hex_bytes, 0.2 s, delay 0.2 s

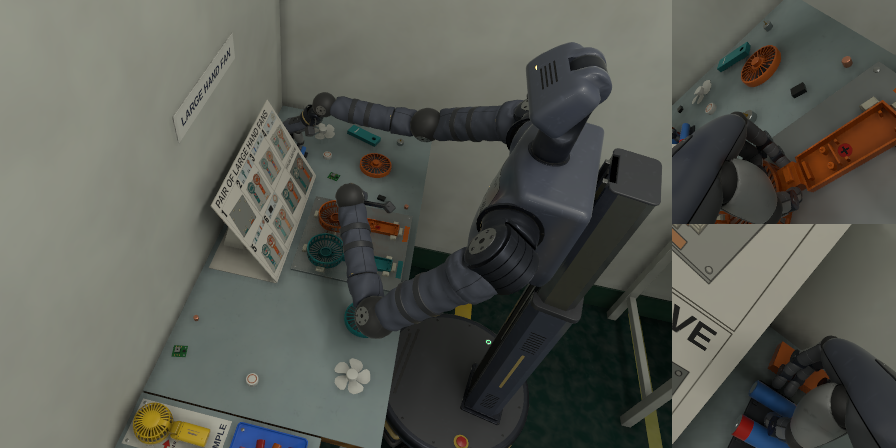R -84 1147 1272, 0 100 0, -98 0 22, 25, tips 15 27 124, 23 67 126, 6 67 125, -10 40 66, -21 39 60. L 127 1140 983, 0 100 0, -22 0 -98, 10, tips 15 -29 124, 15 -64 125, 7 -45 63, -10 -43 56, -22 -41 51. Base. Camera 1169, 4 76 64, 100 -6 0

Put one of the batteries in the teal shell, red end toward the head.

7F5800802800800800D827FF8447FF8007B17FF8007BE7FF8008008008008008007FE7FD7ED800800800FFF7E78A983E7E6764841800800800800800800800800800800800800
